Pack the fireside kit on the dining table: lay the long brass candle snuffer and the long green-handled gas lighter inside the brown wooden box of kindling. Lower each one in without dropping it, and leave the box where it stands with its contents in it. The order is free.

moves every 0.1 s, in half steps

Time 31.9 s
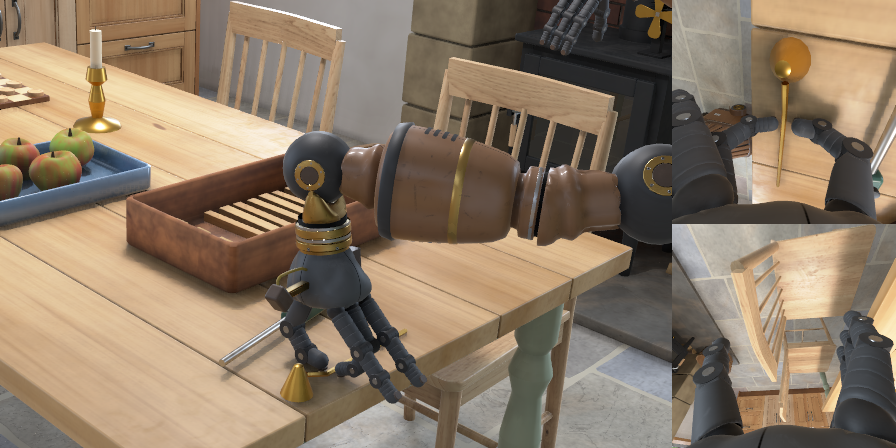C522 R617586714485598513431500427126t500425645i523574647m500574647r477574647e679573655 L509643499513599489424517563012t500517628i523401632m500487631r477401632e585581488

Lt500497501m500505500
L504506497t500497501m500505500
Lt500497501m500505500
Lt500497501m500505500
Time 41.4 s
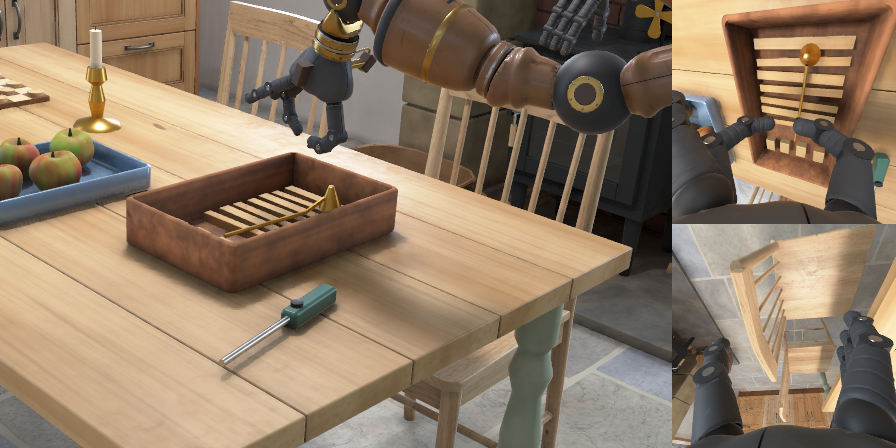C522 R616587714485598513431500427126t500425645i523574647m500574647r477574647e679573655 L496609602478595523565531431018t500519629i523398629m500483631r477397629e582571547

Lt500522516i500512510m500476516r500513510
Lt500544517i500522514m500456516r500521514
Lt500546510i500524514m500452508r500521513
Lt500537502i500518509m500466501r500518509
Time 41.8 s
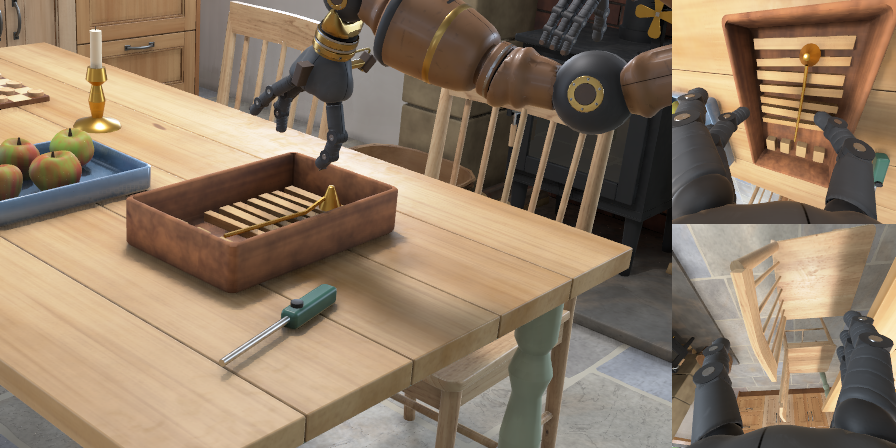C522 R616587714485598513431500427126t500425645i523574647m500574647r477574647e679573655 L496609602478595523565531431092t500553648i523417642m500443649r477415642e582571547

Lt500522497
Lm500494499
hold
L502498498t500497499i500505500m500504499r500505500
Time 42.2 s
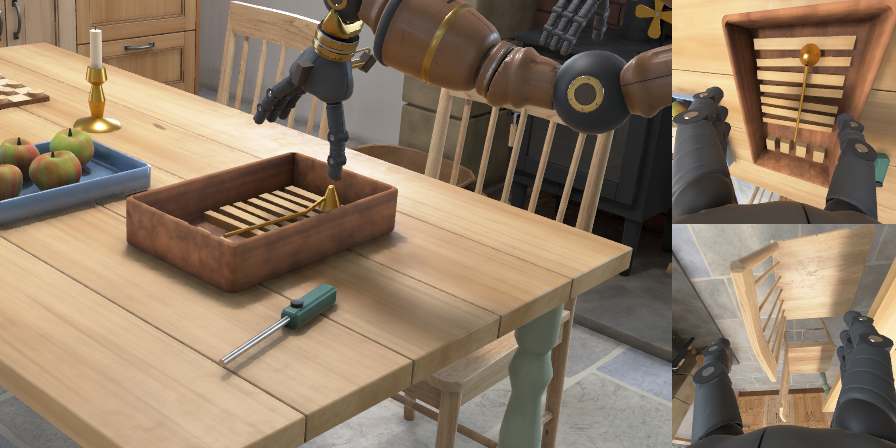C522 R616587714485598513431500427126t500425645i523574647m500574647r477574647e679573655 L496609602478595523565531431126t500574645i523426646m500426647r477426647e582571547

L502498486t500488500i500513500m500512500r500512500
L503500471498496500500i500512500m500511500r500512500
L504500451498494500500t500490500i500512500m500511500r500511500
L504500430496492501500t500493500i500512500m500511500r500511500
